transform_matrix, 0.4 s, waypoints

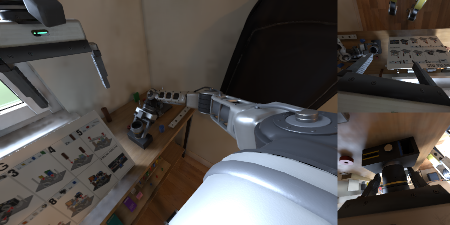R 497 -174 70, -18 68 -71, -97 -25 0, 74. L 401 -40 411, 0 0 -100, 0 100 0, 110. Base. Head -40 41. Camera 104 -54 538, 58 -48 -66, -64 -76 0
right matrix: 0.175 -0.969 -0.175 0.497 -0.686 -0.247 0.684 -0.174 -0.706 0.001 -0.708 0.070; gripper: 0.074
left matrix: -1.000 -0.002 0.001 0.401 -0.002 1.000 -0.001 -0.040 -0.001 -0.001 -1.000 0.411; gripper: 0.110
base: 0.000 0.000 0.000
head: -0.700 0.720

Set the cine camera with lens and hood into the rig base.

right matrix: 0.180 -0.967 -0.180 0.497 -0.684 -0.255 0.683 -0.175 -0.706 0.000 -0.708 0.070; gripper: 0.046
left matrix: -1.000 -0.002 0.001 0.401 -0.002 1.000 -0.001 -0.041 -0.001 -0.001 -1.000 0.410
